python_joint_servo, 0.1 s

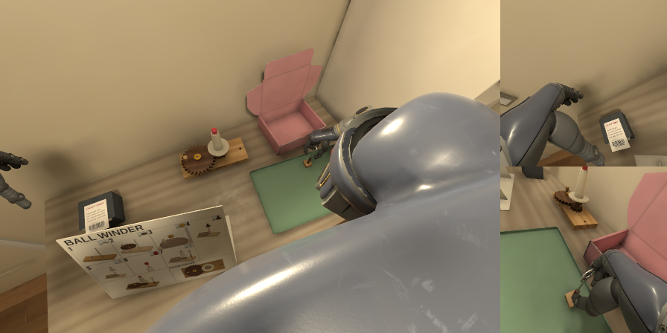R joints 67 33 -1 46 36 -102 -91, 312 -487 83, -18 30 -94, 86 52 0, 13, tips 15 27 124, 15 66 125, 6 44 74, -10 40 66, -22 39 60. L joints 53 54 -48 106 41 -99 18, 508 288 391, 0 0 -100, -100 0 0, 96, tips 15 12 123, 21 -106 124, 4 -106 125, -13 -107 122, -28 -104 102. Torso joints 733. Base. Head -33 62. Camera 87 -36 795, 39 -26 -88, -55 -84 0
right.servo_j([1.170, 0.576, -0.015, 0.799, 0.621, -1.772, -1.582])
right.gripper.move(0.013)
right.move_thumb(0.015, 0.027, 0.124)
right.move_index(0.015, 0.066, 0.125)
right.move_middle(0.006, 0.044, 0.074)
right.move_ring(-0.010, 0.040, 0.066)
right.move_little(-0.022, 0.039, 0.060)
left.servo_j([0.930, 0.936, -0.836, 1.857, 0.707, -1.720, 0.311])
left.gripper.move(0.096)
left.move_thumb(0.015, 0.012, 0.123)
left.move_index(0.021, -0.106, 0.124)
left.move_middle(0.004, -0.106, 0.125)
left.move_ring(-0.013, -0.107, 0.122)
left.move_little(-0.028, -0.104, 0.102)
torso.move(0.733)
base.move(0.000, 0.000, 0.000)
head.move(-0.577, 1.081)

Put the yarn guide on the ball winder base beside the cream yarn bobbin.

right.servo_j([1.170, 0.583, -0.016, 0.738, 0.616, -1.724, -1.615])
right.gripper.move(0.012)
right.move_index(0.015, 0.067, 0.125)
right.move_middle(0.006, 0.044, 0.075)
right.move_ring(-0.010, 0.040, 0.067)
right.move_little(-0.021, 0.039, 0.060)
